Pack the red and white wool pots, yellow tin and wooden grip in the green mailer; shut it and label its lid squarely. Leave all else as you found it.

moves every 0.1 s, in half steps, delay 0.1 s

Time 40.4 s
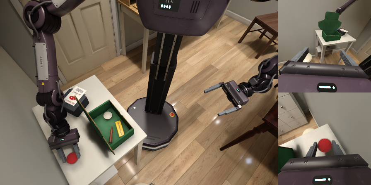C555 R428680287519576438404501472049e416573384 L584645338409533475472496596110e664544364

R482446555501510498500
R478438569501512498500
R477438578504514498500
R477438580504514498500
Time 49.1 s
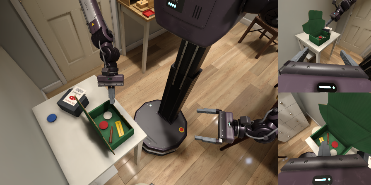C555 R472651340502574433400500497000e438561445 L561645314409533526527496596110e642544293

hold
R500490493500496500500 L490502496498502499460
R498478485502492501500 L478506493499504497460
R493462470503484499500 L458514485499508494460
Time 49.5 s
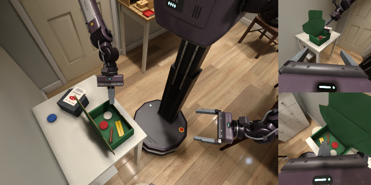C555 R471649338504574433400500494000e437560444 L559645313410533528528496596110e642545293

R490446456503476499500 L440522476495510492500
R488434445504472500500 L425524469496512491460
R487430439506470502500 L417522466495514490463
R486428436503468502500 L417518463495516490500
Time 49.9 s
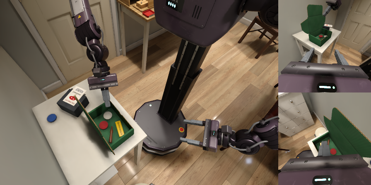C555 R469635326517576438403500474000e433555436 L542651306415540534536497593056e641555295

R489428436503468502500 L417514463495518490500
R486434432503468502500 L416508465493518488500
R481444429503468502500 L416502465494518487500
R479464429502468501500e498474411 L416496468492520486500
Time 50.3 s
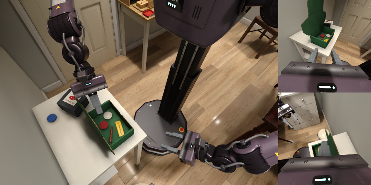C555 R465621310530578446413500451000e431550420 L523653297424548544548497587045e631570292

R478482434502472501500 L415492470490520486500
R481494452502480501500 L414488471490520486500
R488498474500488500500 L415484474488520485500
R495498492 L416482472487522487500
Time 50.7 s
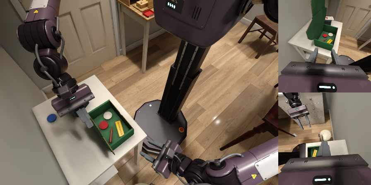C555 R461619298539579452422500437000e432546406 L503651290437559551561498579045e610577285

L417484471487524487500
L424484470486524489500
R498498503500500500500 L433486471487522491500
L452490479490516494500e399466488
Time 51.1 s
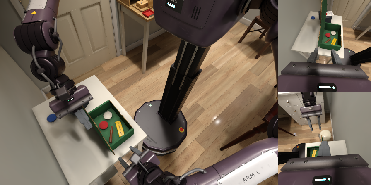C555 R460619298539579452423500437000e432546406 L486648283452568555575499567045e582574278

L474494488493510496500e433470493
L493496493
R505498503
L504498505
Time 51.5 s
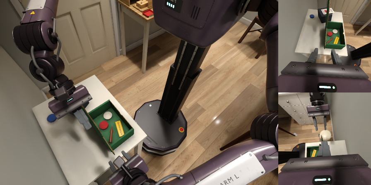C555 R460619298539579453423500437000e432546406 L482648281456571555578500563045e575570277

hold
R502502501
R502512504 L496506510
R504524505 L492514516e482500503
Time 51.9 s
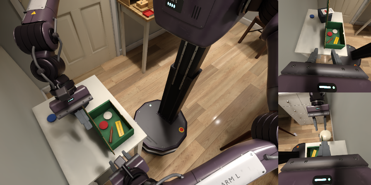C555 R461620298539579453423500437000e432547405 L482648281455571555577500563045e575571278

R504534505 L484528528e473500504
R506538506 L475538536e466502509
R507534504 L474544538e459506512
R505528503 L475542536e460506515
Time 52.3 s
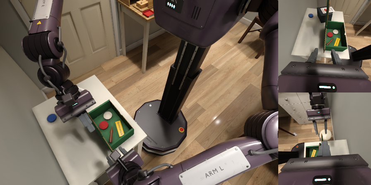C555 R462628299539579453423500437000e432550405 L477657288456571555578500563045e569571279

R503514502 L482530529e466504512
L489518517e475502510
R503498502 L497506508
hold
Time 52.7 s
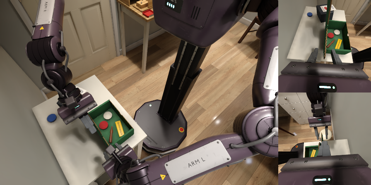C555 R462630299539579452423500437000e433551404 L474662292455571555577500563045e565572281

L503498502
L503498502500500500460
L502498504500500500460
L501498503500500500460
hold
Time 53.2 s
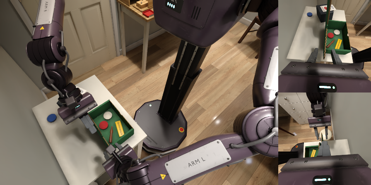C555 R462630299539579452423500437000e433551404 L474662292455571555577500563044e565572281

L503498502499500502462
hold
hold
L502498504
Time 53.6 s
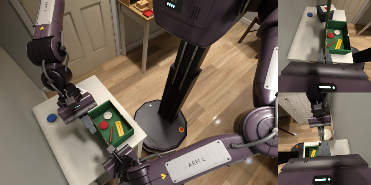C555 R462630299539579452423500437000e433551404 L474662292455571554577500563003e566572281

R502498504
R510498511
R521498518
R536502530
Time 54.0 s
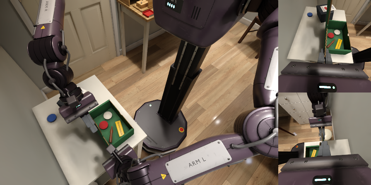C555 R464630301539579452423500437000e432551406 L474662292455571554577501563002e566572281

R548510540
R550524541
R546540539
R536554530501498498500
